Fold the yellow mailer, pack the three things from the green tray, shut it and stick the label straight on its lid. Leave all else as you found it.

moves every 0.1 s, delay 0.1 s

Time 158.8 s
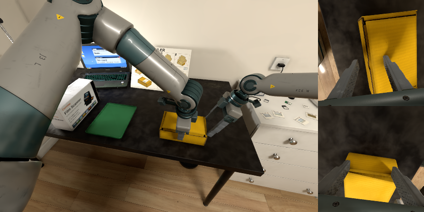C540 R561626359464593507481500402095e638535294 L527625349505596526518473595056e455511341 E512540

L499515499
L499509500
hold
hold
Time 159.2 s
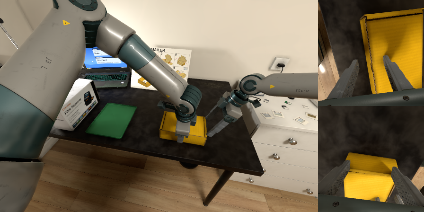C540 R561626359464593507481500402095e638535294 L527628349505596527518473594057e456513342 E512540

R500511499499500497507 L499504500499500501507
R500505499 L499500500
R500489500 L499481502
R499472500499502497500 L495459502e483474489
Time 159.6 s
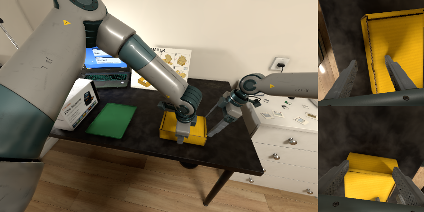C540 R561625359465593507481500402102e638535294 L527627348504596526519473595064e456512341 E512540

R496457504497509497500 L482439500500500500500e467460482
R493449506494519497500 L464429496502500500500e452453477
R491454510491529497500 L446433493504500500500e437456474
R491462514488537497460 L432441494505499501466e427462472
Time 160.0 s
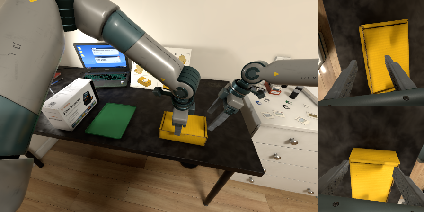C540 R560614360468594507470497405102e636528293 L521610347505596527519472594064e448502336 E512540

R490468517487541497460 L425449495505499501500e421469468
R490470518487543497460 L421452495506498501500e417475464
R490470518487544497472 L420452495506498501500e413481459
R489470517487543497500 L419453494506498501500e411488455
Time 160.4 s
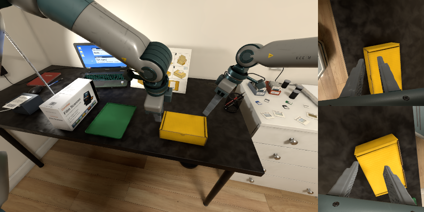C540 R557604365474596506433487427042e628517296 L499594346504594533518467593030e425491326 E512540

R490473515489539497500 L418455495506498502500
R492478512491532498500 L416459496506498502500e405518456
R495486508494522498500 L414465499506498502500e403533456
L412471501506498502500e404545454
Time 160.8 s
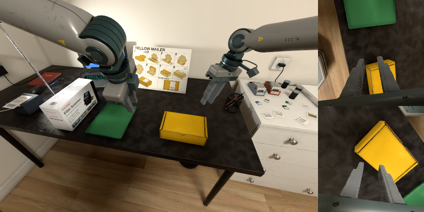C540 R555596370479598504409482463034e616508300 L471579344503592540516460590030e389491308 E512540

L409479504507498502500e409553449
R500499499500501500500 L408486506507498502500e416564448
L410495508508498502500e424573448
L413502510507498502500e433589455
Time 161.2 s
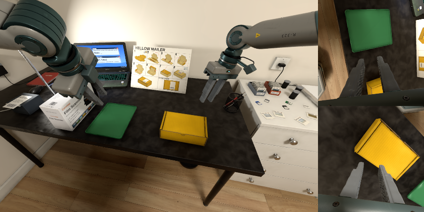C540 R554595371480598504407482468034e616508300 L444574346501589546516454587030e361510291 E512540

L414510512507498503500e443602460
L413515514507498503500e452610458
L410519515507497503500
L408521515508496503500
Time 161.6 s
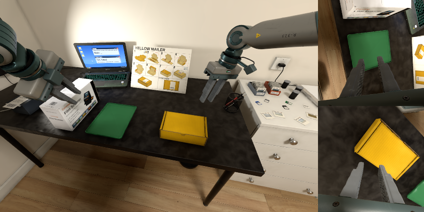C540 R554595371480598504407482467034e616508300 L421576349500585552516449584030e348533281 E512540

L408521515508496502500
L408522515508497502500e490582443
L408522516507497502500e497573449
L408522516507497503500e501564452
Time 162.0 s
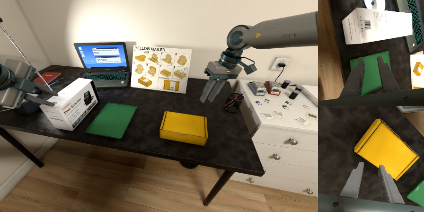C540 R555595371480598504407482467034e616508300 L394583354498581559514442580030e341563264 E512540

L409523516507497503500e505555459
L409522516508497503500e507546463
L409522516508497503500e508539469
R500499499 L408522516508497502500e508532475
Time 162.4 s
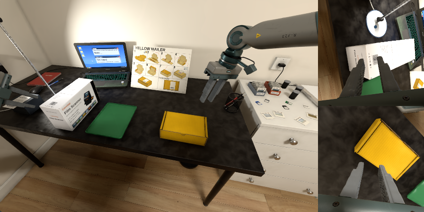C540 R555595371480598504407482467034e616508300 L367589359496576564513437576030e342581251 E512540

L408522515507497502500e507525481
L408522515507497502500e506519487
L408521515508498503500e504513493
L409521515508498503500e503508498
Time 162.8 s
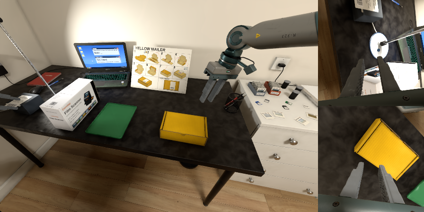C540 R554595371480598504407482467034e616508300 L340596364494572570513431572030e344590244 E512540

L409521515508497503500e501504504
L410520514507497502500e500499511
L417519513507497502500e497492513
L425516512506497502500e495483513
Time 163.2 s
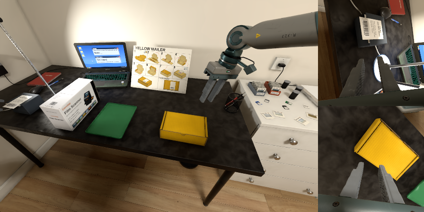C540 R555595371480598504407482467034e616508300 L310604369492565575513426566030e345592245 E512540

L445511508e495482509
hold
L484501500
L494499499
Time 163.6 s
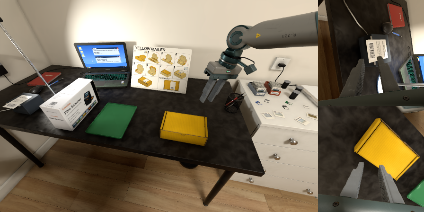C540 R555595371480598504407482467034e616508300 L297607371490562578512423563030e344588247 E512540

hold
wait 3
R501499499 L501498499
R502499499 L502497499
L503497499
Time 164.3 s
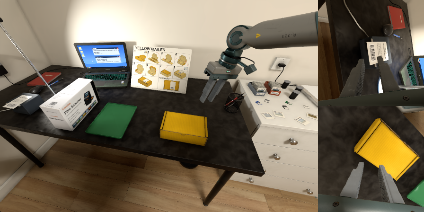C540 R555595371480598504407482467034e616508300 L296607371489562577513424563030e343587247 E512540

hold
hold
L501498498501500500500
hold
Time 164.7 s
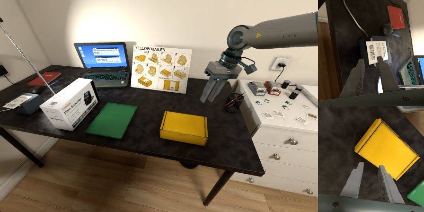C540 R555595371480598504407482467034e616508300 L296607371489562577513424563030e343587247 E512540

hold
L500510506505500499500
L500522513510500498500
L499533519514499497500e506518499
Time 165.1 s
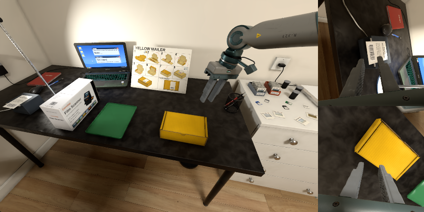C540 R555595371480598504407482467034e616508300 L296608372489560579512422561030e343588247 E512540

L499536522516499497500
L498531524513499498500e506514509
L498523525510499498500e503505516
L499513526e498491520
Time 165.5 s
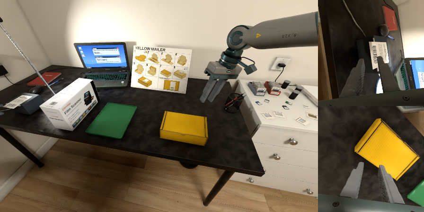C540 R555595371480598504407482467034e616508300 L296620380491548587509413548030e346595248 E512540

L500507525e495482521
L502502523e496482520
L503499520e497484520
L503493514e498487514
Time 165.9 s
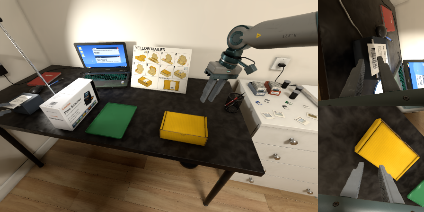C540 R555595371480598504407482467034e616508300 L295622388490545589509412546030e345590254 E512540

L502489507500500500494e496484508
L502489502
hold
L502495499500500500494
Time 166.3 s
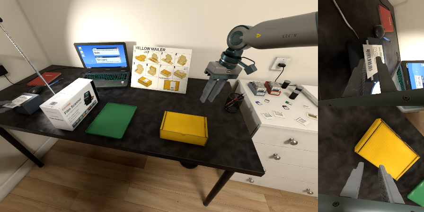C540 R555595371480598504407482467034e616508300 L296619390490545589509412546024e344587256 E512540

hold
L501498499500500500494
hold
L501498499501500500496
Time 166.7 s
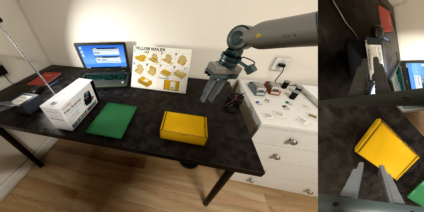C540 R555595371480598504407482467034e616508300 L296619390490546588508412546012e343586255 E512540

hold
L501499499500500500497
hold
L501498499
